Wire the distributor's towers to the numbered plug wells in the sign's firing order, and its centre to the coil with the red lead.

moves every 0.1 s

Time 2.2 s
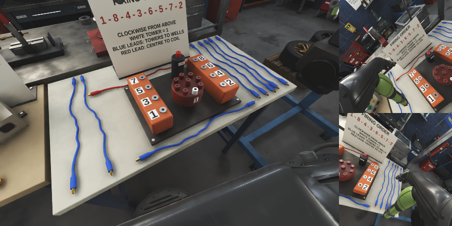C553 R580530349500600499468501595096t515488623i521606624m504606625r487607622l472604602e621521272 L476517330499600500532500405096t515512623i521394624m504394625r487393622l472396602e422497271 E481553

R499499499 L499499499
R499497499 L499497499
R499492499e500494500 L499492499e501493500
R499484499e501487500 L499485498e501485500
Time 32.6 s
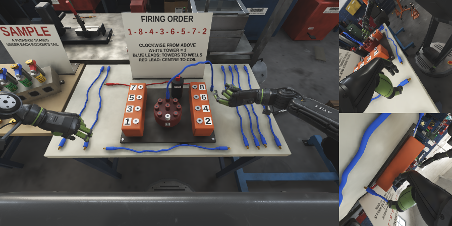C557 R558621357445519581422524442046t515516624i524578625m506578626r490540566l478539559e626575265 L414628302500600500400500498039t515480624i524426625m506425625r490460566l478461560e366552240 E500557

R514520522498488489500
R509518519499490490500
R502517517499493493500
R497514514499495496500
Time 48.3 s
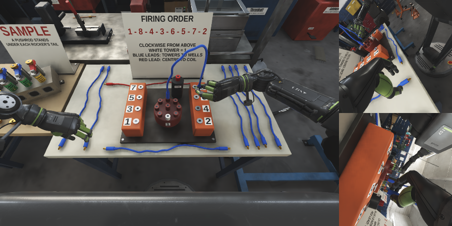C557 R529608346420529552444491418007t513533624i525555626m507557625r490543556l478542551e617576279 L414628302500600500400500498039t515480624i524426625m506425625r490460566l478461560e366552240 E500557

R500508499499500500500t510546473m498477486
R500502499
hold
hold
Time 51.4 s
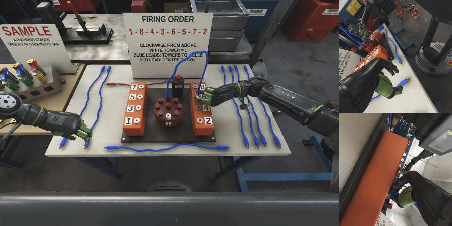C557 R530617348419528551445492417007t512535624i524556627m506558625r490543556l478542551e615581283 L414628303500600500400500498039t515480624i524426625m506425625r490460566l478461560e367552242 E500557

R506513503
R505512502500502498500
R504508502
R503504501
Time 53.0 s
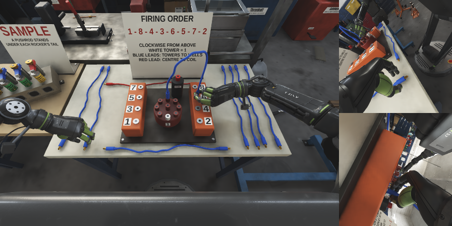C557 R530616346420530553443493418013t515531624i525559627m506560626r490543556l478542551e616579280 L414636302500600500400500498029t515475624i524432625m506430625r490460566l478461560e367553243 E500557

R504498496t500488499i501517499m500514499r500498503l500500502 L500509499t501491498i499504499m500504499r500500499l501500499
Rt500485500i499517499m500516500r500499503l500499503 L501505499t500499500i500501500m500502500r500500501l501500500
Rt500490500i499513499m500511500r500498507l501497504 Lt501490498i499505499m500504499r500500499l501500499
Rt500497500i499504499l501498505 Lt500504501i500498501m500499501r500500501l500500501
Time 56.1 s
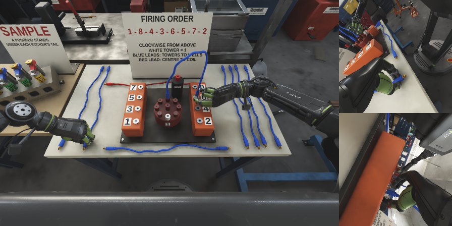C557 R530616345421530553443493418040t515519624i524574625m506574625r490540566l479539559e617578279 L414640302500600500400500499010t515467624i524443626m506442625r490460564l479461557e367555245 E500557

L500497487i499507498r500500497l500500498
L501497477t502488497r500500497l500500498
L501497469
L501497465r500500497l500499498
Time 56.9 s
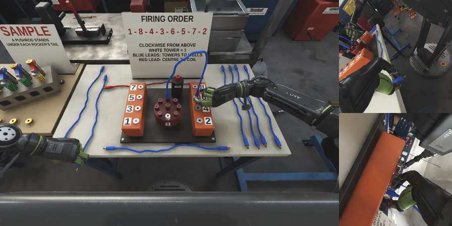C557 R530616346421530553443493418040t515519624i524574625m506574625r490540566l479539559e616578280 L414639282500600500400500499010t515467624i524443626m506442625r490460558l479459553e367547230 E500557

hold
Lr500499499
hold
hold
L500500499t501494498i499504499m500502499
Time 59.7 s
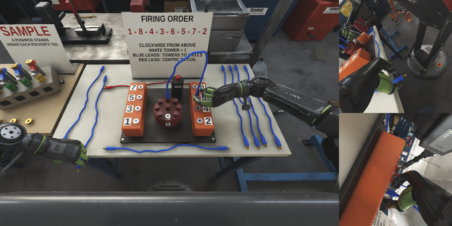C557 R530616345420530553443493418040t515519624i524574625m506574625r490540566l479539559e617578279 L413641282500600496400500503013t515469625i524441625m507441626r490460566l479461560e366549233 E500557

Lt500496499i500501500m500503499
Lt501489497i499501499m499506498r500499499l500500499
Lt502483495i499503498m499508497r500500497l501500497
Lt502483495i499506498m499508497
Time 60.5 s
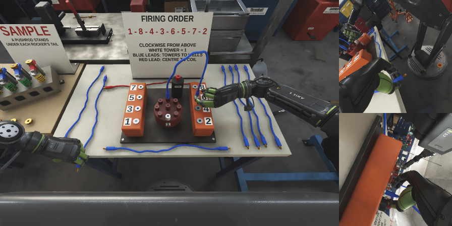C557 R533615343422533553441492419040t515519624i524574625m506574625r490540566l479539559e618577278 L415637282500600496400500503008t515466624i523442625m506443626r490460561l479461555e367548232 E500557

R521490476491505494500 L519463504501503501500i496522489r500500497l500500498
R524492470488507493500 L528459505501506502500t506455473i497523489m498524485l500500498
R525495469487508492500 L533460506502507503500i498523489r500499498l500499498
R523498470486508492500 L537462507502509504500r500499498
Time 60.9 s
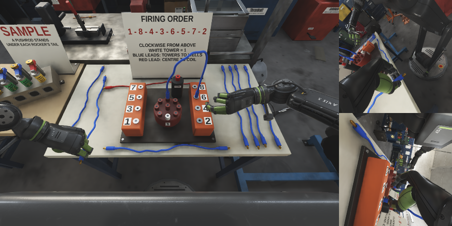C557 R543613332433551554432486428040t515519624i524574625m506574625r490540566l479539559e627568267 L426621286496600499401496512008t516465624i521442625m507443625r491460558l479460553e366548232 E500557

R521500473486508491500 L540464508502509504500
R520501476486508491500 L541466508503508504500r499499499l500499499
R519503479486509492500 L542469508503508504500
R519504482486509492500 L544471508503507503500e509507555
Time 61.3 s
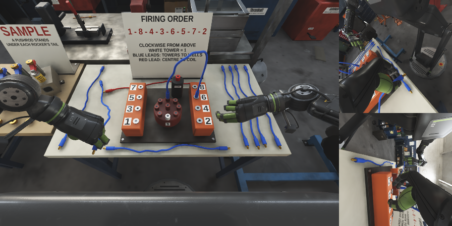C557 R552615321448570549421482442040t515519624i524574625m506574625r490540566l479539559e632560256 L445606290490599504404489524008t516465624i522442625m507443625r490459557l479459552e367553249 E500557

R519505485487509492500 L545473509504506503500t505456473m498524485r500499499l500499499
R519505487487510492500 L545475510505505504500
R519506488487510492500 L545477511506504503500
R519507490487510492500 L546479512508503503500
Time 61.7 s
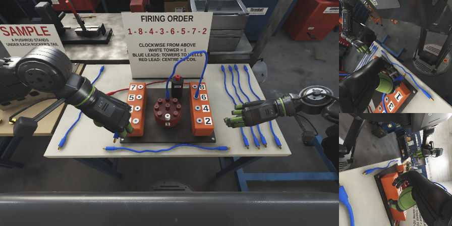C557 R561618316464584540411482458040t515519624i524574625m506574625r490540566l479539559e633556249 L464596296484598513406481530007t516465624i522441625m506443625r490458556l478458551e376553276 E500557

R518507490487511492500 L546481514511501502500
R518507490486511492500 L544483516513500501500
R518507489486510492500 L540487517515499500500t504456474r500499500
R518507489487510492500 L536491517517498499500
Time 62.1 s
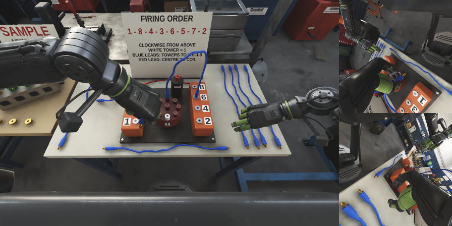C557 R570622311481595526404487476040t515519624i524574625m506574625r490540566l479539559e634554246 L483589304482593533407473524007t516465624i522442625m506443625r490458556l478458551e393548297 E500557

R517508488487511492500 L531493517518497498500
R516509487487510492500 L527495517518497498500e527490518
R513510487487509493500 L522498517518497497500
R510510489489508494500 L518499516519496497500
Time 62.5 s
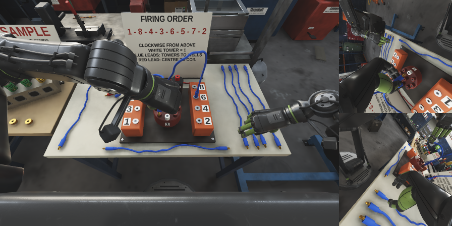C557 R577627306494599509400495492040t515519624i524574625m506574625r490540566l479539559e634553244 L494588313482582555405471512007t516465624i522442625m506443625r490457556l478458551e406545306 E500557

R505510493491507494500 L515501515519496497500
R502510495492505495500 L514501515518496496500
R500506497 L512502515518496496500t503456474m499525484
R500501498499501499500 L510503515518496496500
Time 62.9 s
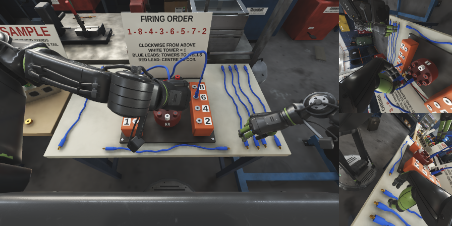C557 R579631304500600500400500498040t515519624i524574625m506574625r490540566l479539559e633554245 L501588321482565574403475498007t515465624i522442625m506443625r490457556l478458551e414547310 E500557

L509504514518496496500
R499498499 L508504513518496496500
L507504513518495496500
L505505514519495496500
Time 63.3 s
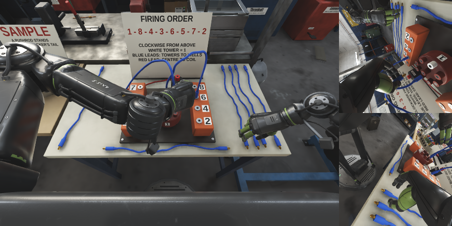C557 R579631304501600500400501499040t515519624i524574625m506574625r490540566l479539559e633554245 L504590328479545587403483485007t515465624i522442625m505443625r490457556l478458551e421553312 E500557

L504506513518496496500
L503506512518496496500e515514502
L502506510517495496500e515514502
L501506508515496496500e513513501
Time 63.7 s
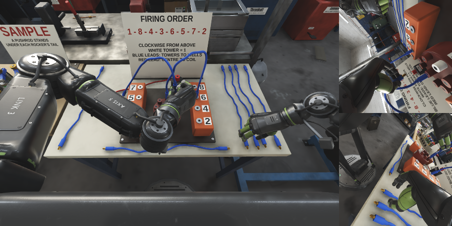C557 R579631304500600500400500499040t515519624i524574625m506574625r490540566l479539559e633554245 L506592333475523594403494475007t515465624i522442625m505443625r490457556l478458551e427560313 E500557

L500506506513497497500t502457474e510513500
L499505504510498498500e507512499
L499502501506499499500e505505500
hold
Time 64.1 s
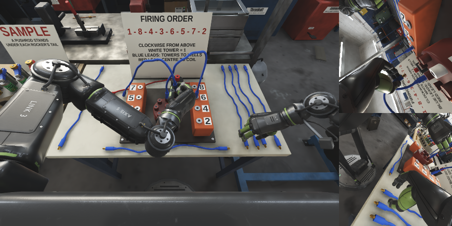C557 R579631304500600500400500499040t515519624i524574625m506574625r490540566l479539559e633554245 L506594335473512595404499473007t515465624i522442625m505443625r490457556l478458551e430565313 E500557

hold
hold
hold
hold
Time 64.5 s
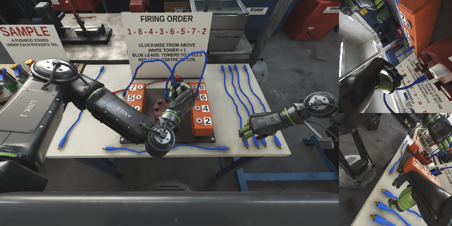C557 R579631304500600500400500499040t515519624i524574625m506574625r490540566l479539559e633554245 L506594335473512595404499473007t515465624i522442625m505443625r490457556l478458551e430564313 E500557

hold
R498499499 L498499499t502457475i498522490m499526483
hold
L498499499
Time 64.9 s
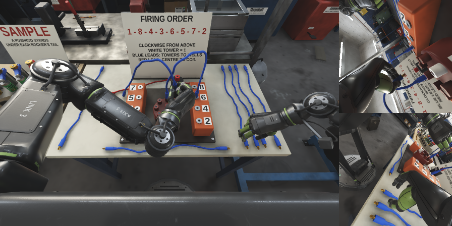C557 R579631304500600500400500499040t515519624i524574625m506574625r490540566l479539559e633554245 L505594335473512595404499472007t514465624i519441625m505443625r490457556l478458551e430564313 E500557

Li500524488
hold
hold
Li496519491
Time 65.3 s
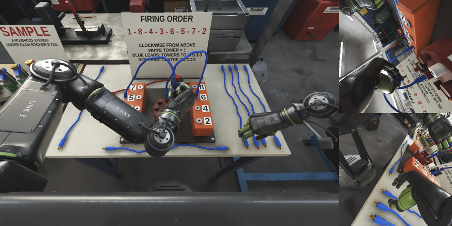C557 R579631304500600500400500499040t515519624i524574625m506574625r490540566l479539559e633554245 L505594335473512595404499473007t512466624i525445624m506443625r490457556l478458551e430564313 E500557

Li495515493m498526482
Lt506455474
Li497516492
Li498518491m498527482
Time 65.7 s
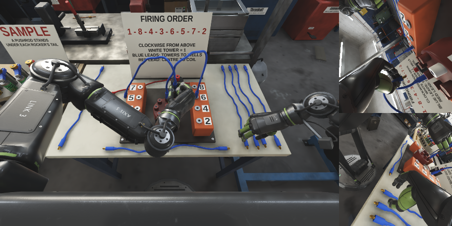C557 R579631304500600500400500499040t515519624i524574625m506574625r490540566l479539559e633554245 L505594335473512595404499472007t512466624i522444624m506443625r490457556l478458551e430564313 E500557

hold
hold
Li501521490
hold
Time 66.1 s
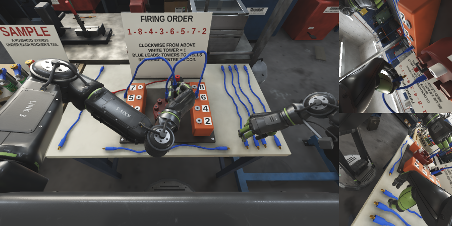C557 R579631304500600500400500499040t515519624i524574625m506574625r490540566l479539559e633554245 L505594335473512595404499473007t512466624i521444624m506443625r490457556l478458551e430564313 E500557

hold
Li497517492
Lt506455474i497515494m498527482
hold
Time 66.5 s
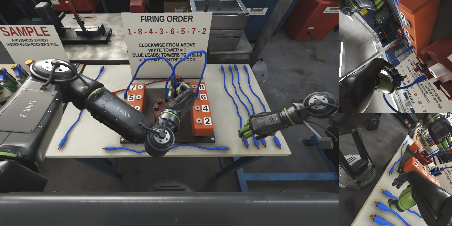C557 R579631304500600500400500499040t515519624i524574625m506574625r490540566l479539559e633554245 L505594335473512595404499473007t512466624i523444625m506443625r490457556l478458551e430564313 E500557

Li498518492
Lt507455474i496515493m498527481
L500508500501500499500
L502520501502500498500
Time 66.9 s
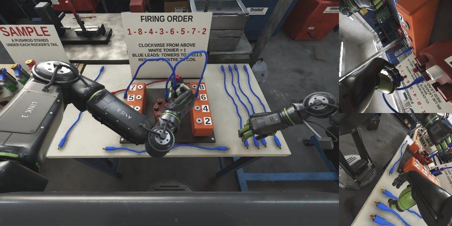C557 R579631304500600500400500499040t515519624i524574625m506574625r490540566l479539559e633554246 L506597336473511596404500472007t513466624i524444625m506443625r490457556l478458551e430565313 E500557

L503524502502500498500
L502522501502500499500
L500517500e500518495
L499512499e497517494
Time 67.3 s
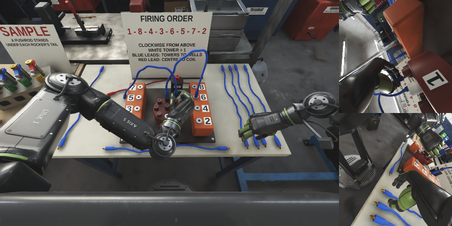C557 R579631304500600500400500499040t515519624i524574625m506574625r490540566l479539559e633554245 L507605336473510596404502472007t513466624i524444625m506443625r490457556l478458551e431573311 E500557

L498508499e498510496
L498505499e501506497
L497506499t508455474i496516492e499505498
R499499499 L495508498e498504498
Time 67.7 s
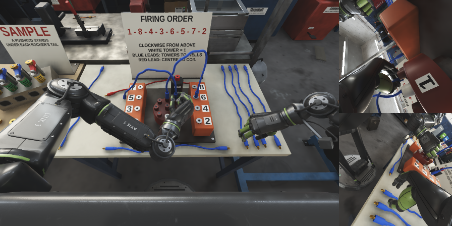C557 R579631304500600500400500499040t515519624i524574625m506574625r490540566l479539559e633554246 L506608336473509596404503473007t513466624i524444624m506443625r490457556l478458551e430577310 E500557

L495509498
hold
hold
hold
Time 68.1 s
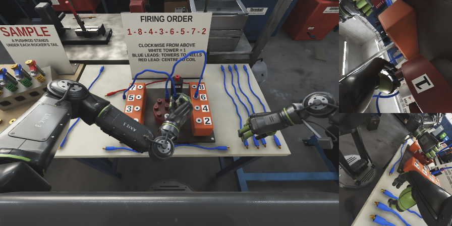C557 R579631304500600500400500499040t515519624i524574625m506574625r490540566l479539559e633554246 L506609336473509596404503473007t513466624i525444624m506443625r490457556l478458551e429578310 E500557

hold
L499499499500500500500
hold
hold
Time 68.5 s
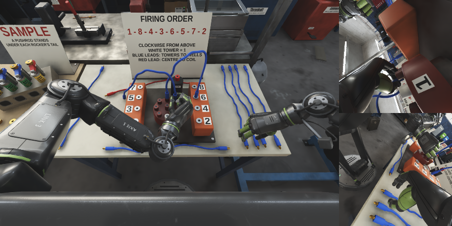C557 R579631304500600500400500499040t515519624i524574625m506574625r490540566l479539559e633554246 L506609336473509596404504473007t514466624i525444624m506443625r490457556l478458551e430578310 E500557

hold
L499499499500500500500
Lt508455473i495517492m498527481
hold
hold
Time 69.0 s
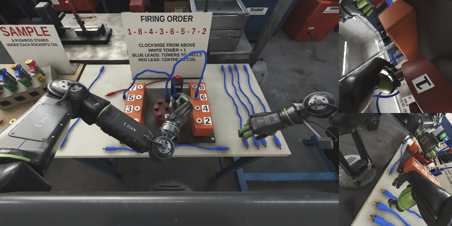C557 R579631304500600500400500499040t515519624i524574625m506574625r490540566l479539559e633554246 L506609336473509596404504473007t514466624i523444624m506443625r490457556l478458551e430578310 E500557

hold
Lt508456475m498526483
Lt503477492i499509497m499514493
Lt500501500i500499500m500500501
Lt500502500i500498500m500498500
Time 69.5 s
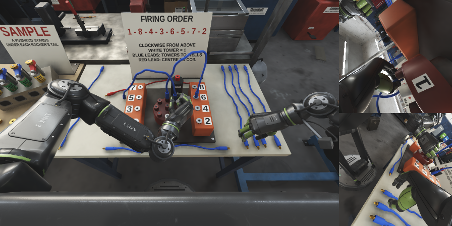C557 R579631304500600500400500499040t515519624i524574625m506574625r490540566l479539559e633554246 L506609336473509596404503473009t514467625i523443625m506443625r490457556l478458551e430578310 E500557

Lt500504500i500496500m500496500
Lt500505499i500492500m500493499r500501502l500501502
Lt501504500i501493501r500503503l500501503
Lt501501500i501496501r500502506l501503504
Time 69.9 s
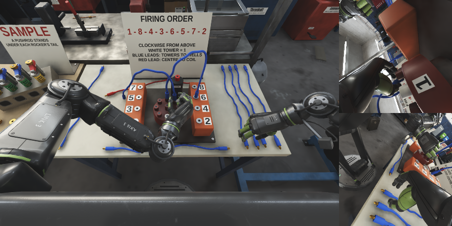C557 R579631304500600500400500499040t515519624i524574625m506574625r490540566l479539559e633554246 L506609336473509596404503473021t514473624i523436625m506437625r490459558l478459552e430577310 E500557

Lt501499500r500501504l501502505
Lr500500503l500500503
Lr500500502l500500503
Lt500499500r500500502l500500503
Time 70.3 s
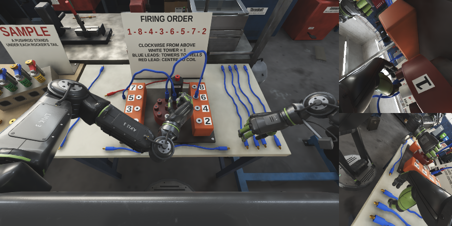C557 R579631304500600500400500499040t515519624i524574625m506574625r490540566l479539559e633554245 L506609336473509596404503473022t515472624i523435626m506435625r490460562l478460557e430578310 E500557

Lr500500502
L498500499r500500502
L497502499498499501500r500500502
L497501498497499502500
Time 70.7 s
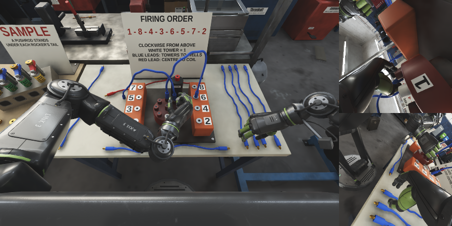C557 R579631304500600500400500499040t515519624i524574625m506574625r490540566l479539559e633554246 L506609336473510596404502472021t515471624i523435626m506435625r490460565l478461559e429578310 E500557

L499497498498500502500
L500495499499500501500
L500495499499500501500
hold
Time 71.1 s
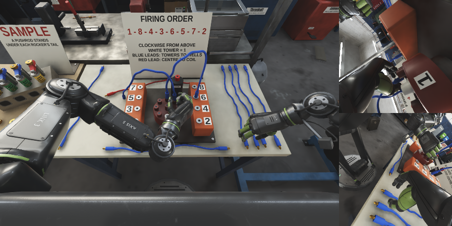C557 R579631304500600500400500499040t515519624i524574625m506574625r490540566l479539559e633554246 L506608336472511595404499472021t515471624i523435626m506435625r490460566l479461559e429577310 E500557

hold
Lt500499500i500502499
Lt500495500i500506499m500504500
Li500505500
Lt500496500
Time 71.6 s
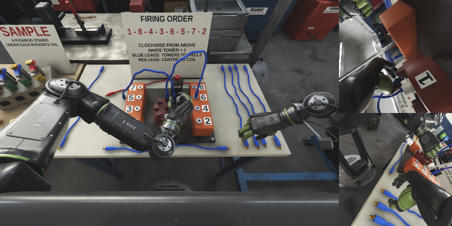C557 R579631304500600500400500499040t515519624i524574625m506574625r490540566l479539559e633554246 L506608336472512595404499472015t515469624i524440625m506438625r490460566l479461559e430576310 E500557

Lt500501500i500504500m500504500
Li500505500m500504501
Li500503500m500504500
Li500499500m500505500
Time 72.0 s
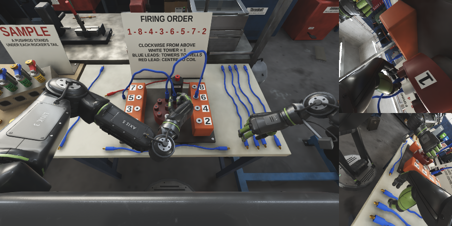C557 R579631304500600500400500499040t515519624i524574625m506574625r490540566l479539559e633554246 L506608336472512595404499472012t515470625i524442626m506442626r490460566l479461559e430576310 E500557

Lm500505500
Lt500498500i500501500m501500500
Lt501492498i499505499m500502498
Lt501487497i499508498m500504497r500500497l501500497
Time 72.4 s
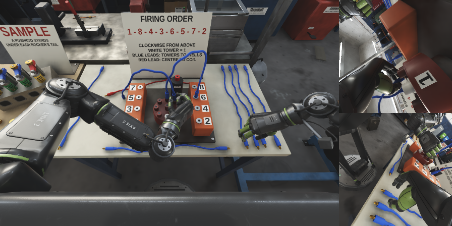C557 R579631304500600500400500499040t515519624i524574625m506574625r490540566l479539559e633554246 L506608336472512595404499472011t515469625i524442626m506444626r490460566l479461559e429576310 E500557

Lt501484495i499508497m499507496
Lt501486496
Lt501486496i498509497m500507497r500500497l501500497
Lm500507497
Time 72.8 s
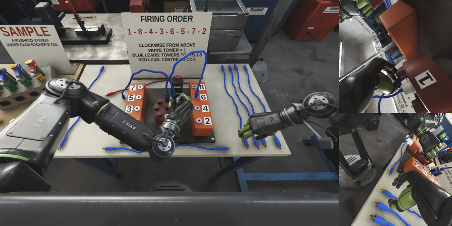C557 R579631304500600500400500499040t515519624i524574625m506574625r490540566l479539559e633554246 L506608336472512595404499472008t515467624i524444625m506444625r490460562l479461556e429576310 E500557

Lr500500497
Li499508497l500500498
Lt501493498i499504499m500503499r500500499l500500499
L499499500t500501500i500499500m500499500r500500501l500500501
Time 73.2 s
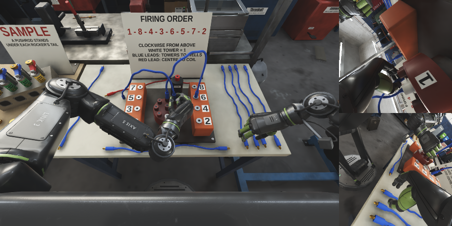C557 R579631304500600500400500499040t515519624i524574625m506574625r490540566l479539559e633554246 L506608336472512595404499472009t515468624i524444626m507444625r491460560l479461554e429576310 E500557

Lt500502500i500497500m500497500
Lt500504500i500495500m500496500
Lt500506500i500491500m500491500r500500502l500500502
hold
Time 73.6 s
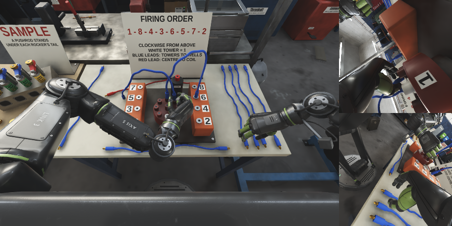C557 R579631304500600500400500499040t515519624i524574625m506574625r490540566l479539559e633554246 L506608336472512595404499472020t515473625i524437626m507438625r491460562l479461556e430576310 E500557

Lt500501500i500496500m500495500r500500502l500500503
Lt500498500r500500502
L499499500
L498499502r499500502l500500502
